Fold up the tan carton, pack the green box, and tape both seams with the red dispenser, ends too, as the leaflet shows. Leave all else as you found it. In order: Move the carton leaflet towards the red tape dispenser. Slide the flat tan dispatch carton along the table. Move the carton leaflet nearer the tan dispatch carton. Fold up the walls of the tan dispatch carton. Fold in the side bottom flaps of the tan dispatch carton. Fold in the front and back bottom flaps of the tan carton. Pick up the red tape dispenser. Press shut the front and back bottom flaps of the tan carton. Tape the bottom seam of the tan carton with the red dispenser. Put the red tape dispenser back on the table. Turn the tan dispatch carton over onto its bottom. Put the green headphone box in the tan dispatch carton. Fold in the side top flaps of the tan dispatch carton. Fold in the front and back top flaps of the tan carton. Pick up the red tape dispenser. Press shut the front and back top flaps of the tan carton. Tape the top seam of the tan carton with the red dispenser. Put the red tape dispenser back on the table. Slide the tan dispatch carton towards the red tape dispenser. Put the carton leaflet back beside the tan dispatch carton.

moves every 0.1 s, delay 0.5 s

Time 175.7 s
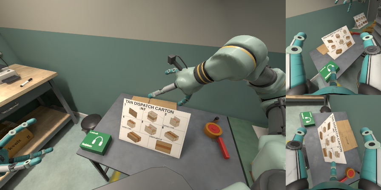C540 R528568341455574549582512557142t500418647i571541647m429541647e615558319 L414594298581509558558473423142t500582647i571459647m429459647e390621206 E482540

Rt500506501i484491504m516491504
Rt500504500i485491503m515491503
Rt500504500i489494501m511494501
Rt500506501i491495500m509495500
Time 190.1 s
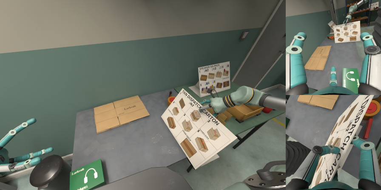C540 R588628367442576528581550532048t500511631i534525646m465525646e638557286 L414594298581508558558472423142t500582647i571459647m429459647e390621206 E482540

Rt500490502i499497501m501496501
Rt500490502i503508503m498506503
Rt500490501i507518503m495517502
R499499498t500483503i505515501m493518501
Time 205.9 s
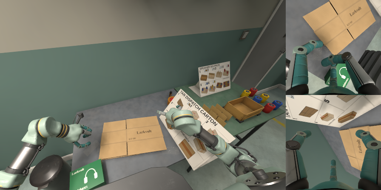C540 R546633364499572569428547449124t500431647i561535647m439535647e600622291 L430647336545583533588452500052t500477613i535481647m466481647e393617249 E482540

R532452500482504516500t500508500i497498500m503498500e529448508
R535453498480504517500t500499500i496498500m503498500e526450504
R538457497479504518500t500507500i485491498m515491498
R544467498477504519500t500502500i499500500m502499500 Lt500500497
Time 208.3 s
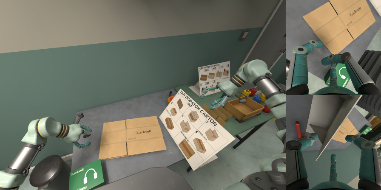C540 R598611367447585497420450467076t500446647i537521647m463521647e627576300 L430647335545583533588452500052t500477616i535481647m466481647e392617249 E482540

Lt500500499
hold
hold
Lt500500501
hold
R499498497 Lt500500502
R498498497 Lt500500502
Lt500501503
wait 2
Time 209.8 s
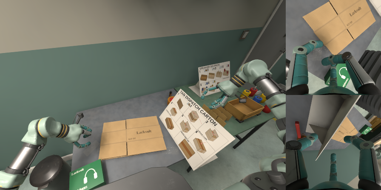C540 R598611367447585497420450467073t500446647i534520647m466520647e628575300 L430647335545583533588452500052t500477616i535481647m466481647e392617249 E482540

R486529499
R495522501 Lt500500497
R503514502 Lt500500497
R506506502 Lt500500497
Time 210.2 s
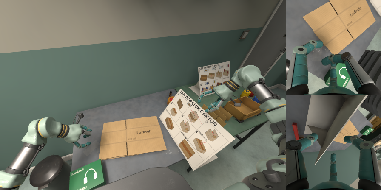C540 R594619367447585497420449467073t500446647i534520647m466520647e626581299 L430647335545583533588452500052t500477616i535481647m466481647e392617249 E482540

Lt500500498
Lt500500499
Ri500498500m500498499
Ri500497500 Lt500500501
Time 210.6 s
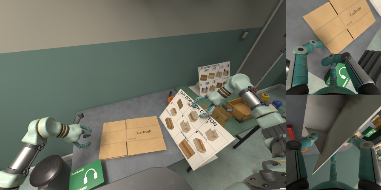C540 R590629367447585497420449467073t500446647i534520647m466520647e623588299 L430647335545583533588452500052t500477613i535481647m466481647e392617249 E482540

Rt500511500i500496500m500497499
Rt500516501i499496500m501496499 Lt500500502
Rt500513502i499496500 Lt500500502
Rt500521497m501497500 Lt500500502
Rt500527491m501499501 Lt500500503
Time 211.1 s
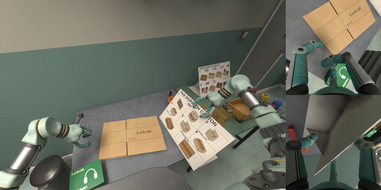C540 R591630368447585497420449467073t500446647i534521647m466520647e623589300 L430647335545583533588452500052t500477611i535481647m466481647e392617249 E482540

Rt500526490i500499500m501500502
Rt500521491i500501500m501502502 Lt500500503
Rt500517492m501502501 Lt500500501
Rt500515493i500501500m501502500
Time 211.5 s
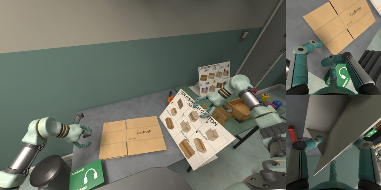C540 R591630368447585497420449467062t500461648i534519647m466518646e623589300 L430647335545583533588452500052t500477613i535481647m466481647e392617249 E482540

Rt500514492i501500499m501501498 Lt500500499
Rt500514492i501499499m499500497 Lt500500499
Rt500513492i501497499m498498497
Rt500512493i500496499m498497498 Lt500500499
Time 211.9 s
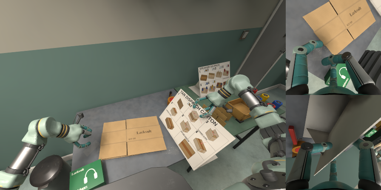C540 R592630368447585497420450467043t500491637i534520647m466520648e623589300 L430647336545583533588452500052t500477616i535481647m466481647e392617249 E482540

Rt500514487i499492500m498494500 Lt500500497
Rt500516484i499489500m498490501
Rt500515485i498485500m499487502 Lt500500497
Ri497484500m500486502
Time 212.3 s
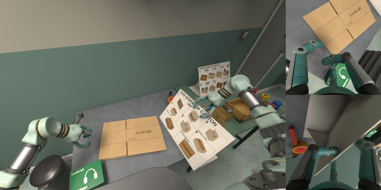C540 R592630368448585497420450467043t500507630i535522646m467522646e622589299 L430647335545583533588452500052t500477615i535481647m466481647e392617249 E482540

Ri496484500m500486502
R499498498
Lt500500501
Lt500500502
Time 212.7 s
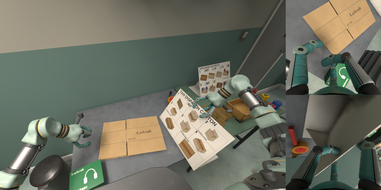C540 R591630368447585497420449467047t500510631i535524647m466524646e622589300 L430647335545583533588452500052t500477613i535481647m466481647e392617249 E482540

Lt500500502
Lt500500502
R499491499500500500500 Lt500500503
R499476499500500501500
R499464499499500502500
R500460498499501503500
R498462497499501504500
R499463497499500504500 Lt500500499
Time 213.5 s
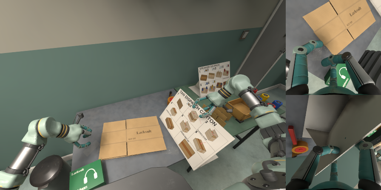C540 R591630368447585497421449467047t500511632i534523648m466523649e622589300 L430647335545583533588452500052t500477613i535481647m466481647e392617249 E482540

R499464498499500504500
R499465498498500505500
R499472498
R499482498499500503500 Lt500500501
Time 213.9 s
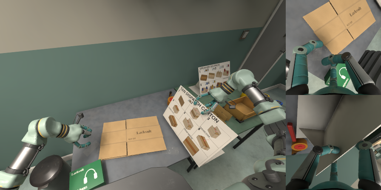C540 R591621368445583496422447468045t500510632i534521648m466523649e624583300 L430647335545583533588452500052t500477616i535481647m466481647e392617249 E482540

hold
hold
Lt500500498
hold
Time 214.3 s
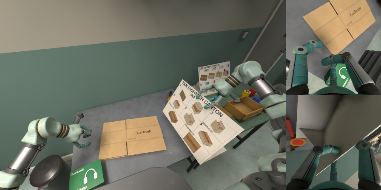C540 R591609368441581495424443469045t500510633i534521648m466523649e626577302 L430647335545583533588452500052t500477615i535481647m466481647e392617249 E482540

hold
hold
R498499497 Lt500500501
hold
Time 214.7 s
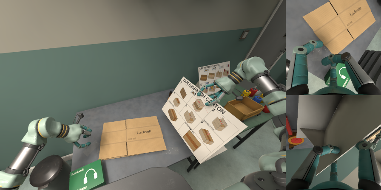C540 R591605368440580494425441469045t500510632i534521648m466523649e626575302 L430647335545583533588452500052t500477616i535481647m466481647e392617249 E482540

Lt500500502
hold
hold
R485498507500508501500
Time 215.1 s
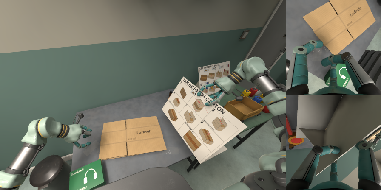C540 R591605368440580494425441469045t500510632i534521648m466523649e626575302 L430647335545583533588452500052t500477614i535481647m466481647e392617249 E482540

R470498516499515501500e489515508 Lt500500499
R457498523499521502500 Lt500500498
R454497525500523502500 Lt500500499
R453497525500524502500
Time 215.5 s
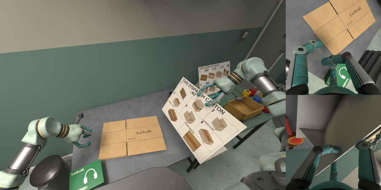C540 R590605367440579494425441469045t500509632i534521648m466523649e626575302 L430647335545583533588452500052t500477616i535481647m466481647e392617249 E482540

R453497524501524502500 Lt500500501
R452497523500524502500 Lt500500502
R452497524501523502500
R450497524501523502500e471518521
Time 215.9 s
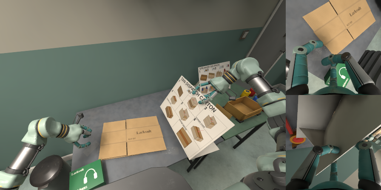C540 R582606373439579502422440480045t500510633i534521648m466523649e623579304 L430647335545583533588452500052t500477615i535481647m466481647e392617249 E482540

R449497525501523501500 Lt500500499
R448497525501524502500 Lt500500498
R448497525501524502500
R448498525501524502500
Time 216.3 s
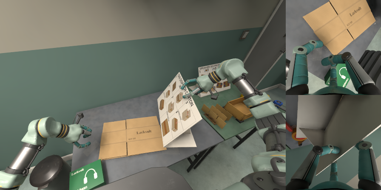C540 R567606382441578519421439503045t500510632i534521648m466523649e619584307 L430647335545583533588452500052t500477616i535481647m466481647e392617249 E482540

R447499526501523501500 Lt500500501
R447502526501523501500e444511527
R446504527501523501500
R446506526502523501500
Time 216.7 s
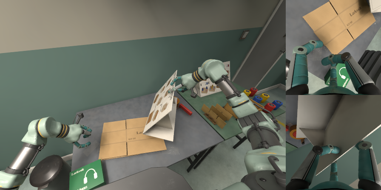C540 R549606392448578535425438525045t500510632i534521648m465523649e609589314 L430647335545583533588452500052t500476616i535481647m466481647e392617249 E482540

R446506527502523501500 Lt500500499
R447507527502522501500
R447506527502522501500
R447507527501522500500
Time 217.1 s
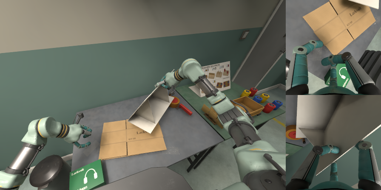C540 R532606402459577549436437544044t500509633i534521648m465523649e594592323 L430647335545583533588452500052t500476616i535481647m466481647e392617249 E482540

R449508527501521500500 Lt500500501
R456511523502518500500
R466517518502514500500
R481525509502509500500
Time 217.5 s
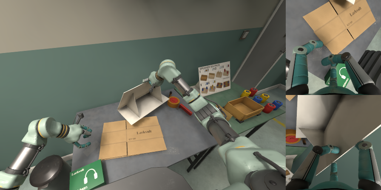C541 R514609412473576559451436559045t500510632i534521648m466523649e572595330 L430647335545583533588452500052t500476615i535481647m466481647e393617248 E482540

R493531503 Lt500500499
R501535499 Lt500500498
R503533498 Lt500500499
R502526498
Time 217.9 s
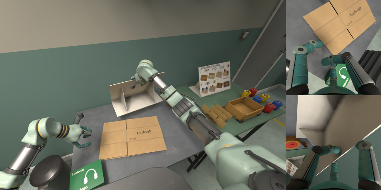C541 R496612422488576564468436569045t500510632i534521648m465523649e548590334 L430647335545583533588452500052t500476616i535481647m466481647e393617248 E482540

R501518498 Lt500501501
R501509498 Lt500501502
hold
Lt500500501
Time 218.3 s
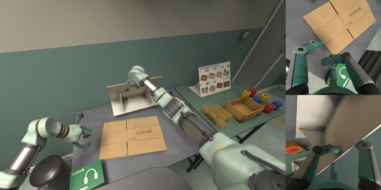C541 R491623425493575566473435571044t500509633i534521648m465523649e540591333 L430647335545583533588452500052t500476615i535481647m466481647e393617248 E482540

hold
Lt500500499
Lt500500498
hold
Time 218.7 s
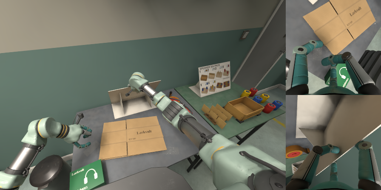C541 R491631425493575566473435571045t500510633i534521648m465523649e540594331 L430647335545583533588452500052t500477615i535481647m466481647e393617248 E482540

Rt500480515i502498497m495497497
Rt500484510i505499497m491497497 Lt500500497
Rt500482511i508499497m490496497 Lt500500497
Rt500487504i505500498m493497497 Lt500500497
R501500498t500486504i500499500m501496498 Lt500500498
Rt500484504i495500501m509496498
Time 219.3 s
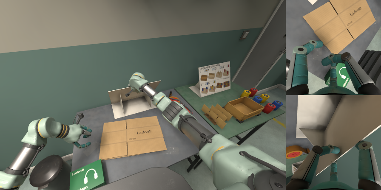C540 R491631425493575566473435571045t500510632i534521648m465523649e540594331 L430647335545583533588452500052t500477615i535481647m466481647e393617248 E482540

Rt500484503m515497499
R501499498500500500500t500483502i496500501m515501500 Lt500500501
Rt500483501m512503501
R501498498t500482501m509502502 Lt500500502
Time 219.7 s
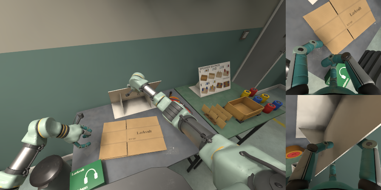C540 R491631425493574566473434571052t500490644i540520645m457520646e540594331 L430647335545583533588452500052t500477611i535481647m466481647e393617248 E482540

Rt500482500m498500502 Lt500500502
Rt500482499m493498501 Lt500500502
Rt500487498m491498500 Lt500500503
hold
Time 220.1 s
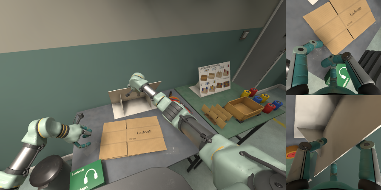C540 R491631425493574566473435571055t500469648i535520646m471520645e540594331 L430647335545583533588452500052t500477611i535481647m466481647e393617248 E482540

Lt500500503
hold
R503498499 Lt500500501
Lt500500499
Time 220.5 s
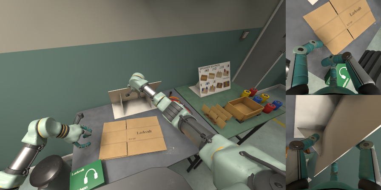C540 R491631425493574566473435571069t500447648i535520647m470520647e540594331 L430647335545583533588452500052t500477613i535481647m466481647e393617248 E482540

Rt500502500 Lt500500498
R502498498 Lt500500499
Rt500502500 Lt500500499
Rt500502500 Lt500500497
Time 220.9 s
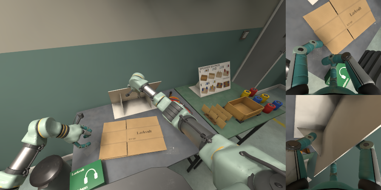C540 R491631425493574566473435571075t500443647i535520647m466520647e540594331 L430647335545583533588452500052t500477617i535481647m466481647e393617248 E482540

R501498498
R500494500499500500500 Lt500500497
R498488503497500499500 Lt500500498
R498475497496500499500
R500463485496500498500
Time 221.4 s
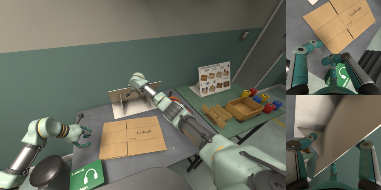C540 R492631425493574566473435571073t500445647i534520647m466520647e540594331 L430647335545583533588452500052t500477614i535481647m466481647e393617248 E482540

R502455473496500498500 Lt500500501
R503452469496500498500e506496502
R503462475 Lt500500502
R503478485
R502492494 Lt500500502
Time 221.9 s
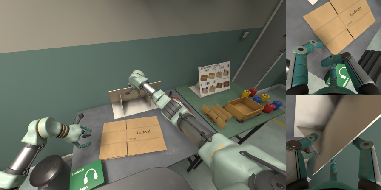C540 R491628426494576564472437572073t500446647i534520647m466520647e538591332 L430647335545583533588452500052t500477611i535481647m466481647e393617248 E482540

Lt500500502
Lt500500503
Rt500494500i505503500m495503500
Rt500496502i515509501m485509501
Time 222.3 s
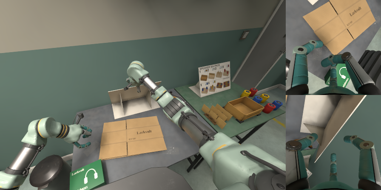C540 R491613417495579561471440575073t500446647i534520647m466520647e541590333 L430647335545583533588452500052t500477612i535481647m466481647e393617248 E482540

Rt500496502m485509501
Rt500497501i512507500m487507500
Rt500494501i509505500m490505500 Lt500500499
Rt500493500i507504500m492504500
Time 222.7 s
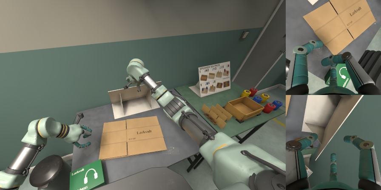C540 R492611416495579561471441575073t500446647i534520647m466520647e541590333 L430647335545583533588452500052t500477615i535481647m466481647e393617248 E482540

Rt500494501
Rt500493500i505503501m495503501 Lt500500497
Rt500494500i504503501m495503501
Rt500493499i504503500m495503500 Lt500500497
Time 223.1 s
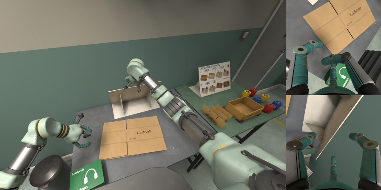C540 R492611416495579561471441575098t500441649i548528648m452528648e541590333 L430647335545583533588452500052t500477616i535481647m466481647e393617248 E482540

Rt500493499i505503500m494503500
Rt500493499i505503500m494504499
Rt500494499i505503500m494503499 Lt500500501
Rt500494498i505503499m494504499
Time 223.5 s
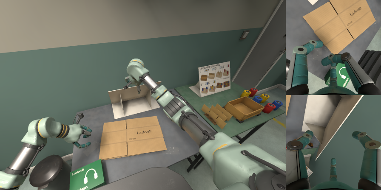C540 R492611416495579561471441575115t500432649i555532648m444532648e541590333 L430647335545583533588452500052t500477615i535481647m466481647e393617248 E482540

Ri505503499m495503499 Lt500500502
Ri505503499m496503499 Lt500500502 B500500495
Ri505502499 Lt500500503 B501500484
Ri503502499 B501500469
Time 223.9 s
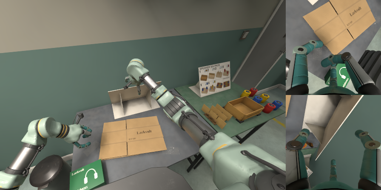C540 R492611416495579561471441575131t500423648i562536648m436536648e541590333 L430647335545583533588452500052t500477612i535481647m466481647e393617248 E482540

B502501454
B502501441
Rt500501500 B503501432
B503500426
